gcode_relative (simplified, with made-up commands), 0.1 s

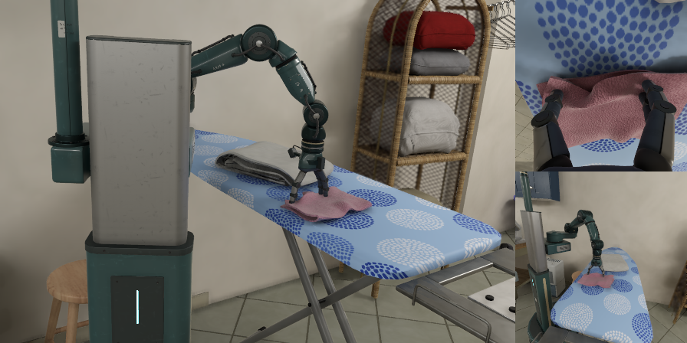R 166 -411 922, 1 -1 -100, 59 -81 1, 104, tips 0 -60 123, 10 60 123, -10 59 124. Camera -1167 -163 1385, 95 -8 -29, -6 -100 6

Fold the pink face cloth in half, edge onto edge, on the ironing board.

G91 G1 X-1.1 Y0.8 Z-0.9 A0.0 B0.0 C0.0 S105.9
M100 (thumb) 0.0 1.7 0.3
M100 (middle) 0.0 1.3 -0.9
